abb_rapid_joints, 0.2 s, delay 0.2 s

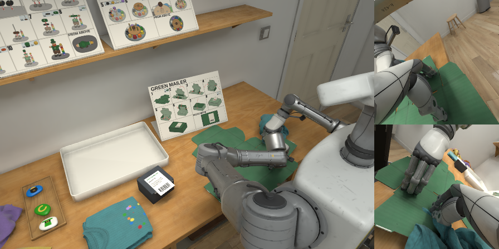R joints 9 49 -2 98 86 -89 -73, 501 -431 842, 6 0 -100, 6 100 0, 0, tips 19 50 132, 28 58 135, 6 59 136, -11 52 131. L joints 71 -7 -99 84 35 -44 46, 388 -346 836, 8 0 -100, -16 99 -2, 104, tips 9 5 133, 25 -113 135, 5 -116 135, -11 -113 131. Torso joints 785. Base. Camera -43 538 1780, 62 -48 -62, -62 -79 -2
T_ROB_R: MoveAbsJ [9.2,49.4,-2.4,98.3,85.8,-88.8,-73.2], vmax, fine, tool0;
T_ROB_R: g_MoveTo 0.0;
T_ROB_R: Set_thumb [18.6,49.8,132.0];
T_ROB_R: Set_index [28.3,58.3,135.5];
T_ROB_R: Set_middle [6.2,58.9,135.8];
T_ROB_R: Set_ring [-11.1,51.9,131.4];
T_ROB_L: MoveAbsJ [70.9,-6.9,-98.7,84.1,35.0,-43.7,46.5], vmax, fine, tool0;
T_ROB_L: g_MoveTo 103.6;
T_ROB_L: Set_thumb [9.5,5.5,133.1];
T_ROB_L: Set_index [24.9,-112.7,134.8];
T_ROB_L: Set_middle [4.7,-116.0,134.7];
T_ROB_L: Set_ring [-11.4,-113.2,131.3];
Set_torso [784.7];
Set_base [0.0,0.0,0.0];

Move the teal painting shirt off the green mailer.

T_ROB_R: MoveAbsJ [6.8,50.4,-1.1,101.7,86.6,-88.9,-72.9], vmax, fine, tool0;
T_ROB_R: g_MoveTo 44.1;
T_ROB_R: Set_thumb [13.5,17.2,134.6];
T_ROB_R: Set_index [25.3,79.0,135.8];
T_ROB_R: Set_middle [6.3,84.0,135.4];
T_ROB_R: Set_ring [-11.1,84.4,132.1];
T_ROB_L: MoveAbsJ [70.9,-7.9,-100.1,82.4,37.7,-42.7,44.9], vmax, fine, tool0;
T_ROB_L: g_MoveTo 88.8;
T_ROB_L: Set_thumb [9.7,6.4,133.1];
T_ROB_L: Set_index [25.3,-112.3,134.7];
T_ROB_L: Set_middle [13.8,-108.9,136.5];
Set_torso [783.2];
Set_base [0.3,0.0,0.0];
